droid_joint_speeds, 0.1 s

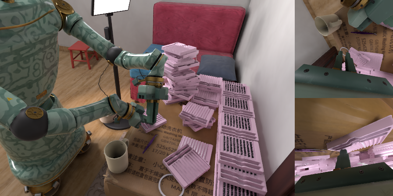R joints 86 5 -101 74 25 -49 89, 669 99 29, 66 42 -63, -53 84 0, 0. L joints 78 4 -36 67 87 -101 37, 704 -10 158, 13 -56 -82, 53 74 -42, 10. Torso joints 74. Camera 843 -445 606, -27 75 -61, 94 34 0

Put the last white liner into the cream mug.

[0.00, 0.00, 0.00, 0.00, 0.00, 0.00, 0.00, 1.00, -0.31, 0.42, 0.13, 0.52, -0.23, 0.14, 1.05, 0.91, 0.000]
